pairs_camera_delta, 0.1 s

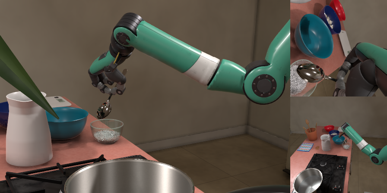R -102 -11 1243, 24 73 64, -85 -16 50, 0, tips 24 47 133, 28 65 135, 9 54 88. Camera 425, 2 -97 -24

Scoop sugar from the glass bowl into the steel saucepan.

position x=+9 y=-15 z=+24 rotation rx=+4.1 ry=-1.9 rz=-4.4 thumb thumb_x=+1 thumb_y=+3 thumb_z=-1 index index_x=+0 index_y=-3 index_z=-1 middle middle_x=+0 middle_y=+0 middle_z=+0
